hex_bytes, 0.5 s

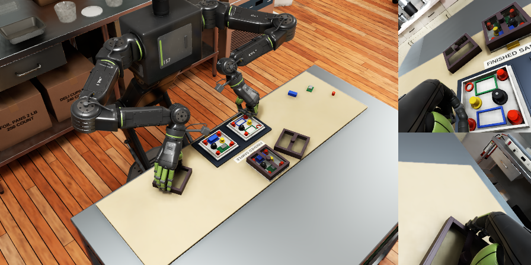R -89 1084 847, 0 100 0, -34 0 -94, 96, tips 15 -12 123, 21 106 124, 4 106 126, -13 105 121, -28 98 105. L 189 1083 1149, 1 100 -1, -88 1 48, 0, tips 17 -40 104, 20 -51 106, 6 -44 72, -10 -40 63, -21 -39 58. Base. Camera 1122, 0 72 70, 100 0 0

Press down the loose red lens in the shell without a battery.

7F47FE7FB80080080012B7EB7F77FD800800800800800800800800800800800800804807851800800800FF98008008008008008008027FE7C08028007C37FA7F67D6800800800
